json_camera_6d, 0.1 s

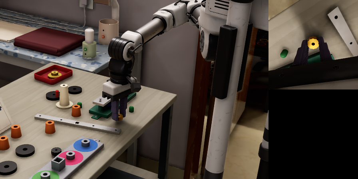R -49 81 1439, -5 90 42, -67 29 -69, 24. Base. Camera 716, 4 -90 -43
{"arm": {"position": [-0.049, 0.081, 1.439], "rotation": [0.744, 0.315, -0.589, -0.666, 0.287, -0.688], "gripper": 0.024}, "base": [0.000, 0.000, 0.000]}

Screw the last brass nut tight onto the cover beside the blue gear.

{"arm": {"position": [-0.051, 0.048, 1.426], "rotation": [0.784, 0.296, -0.545, -0.618, 0.306, -0.724], "gripper": 0.000}, "base": [0.000, 0.000, 0.000]}
